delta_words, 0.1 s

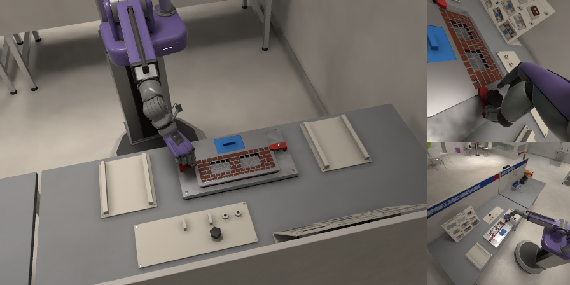R -148 1197 937, 0 100 0, 71 0 -70, 24, tips 19 18 121, 15 78 123, 6 36 86, -9 31 79, -18 32 70. Base. Camera 1283, -3 76 65, 100 4 0

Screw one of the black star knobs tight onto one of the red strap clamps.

R left 3 away 3 tipaway 0 close 5t502505499i500500500m500500500r500500499l500500501
